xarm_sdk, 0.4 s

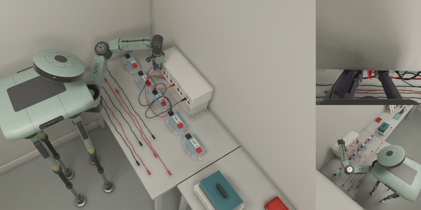R 737 69 169, 0 1 -100, 2 -100 -1, 18. Base. Camera 52 -1091 1669, 29 49 -82, 86 -51 0
arm.set_servo_cartesian([736.5, 69.1, 168.8, -179.7, 0.2, 1.3])
arm.set_gripper_position(128)
base.move(0.0, 0.0, 0.0)

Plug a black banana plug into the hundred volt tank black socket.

arm.set_servo_cartesian([732.1, 65.9, 198.4, -179.7, 0.2, 0.9])
arm.set_gripper_position(132)
base.move(0.2, 0.0, 0.0)
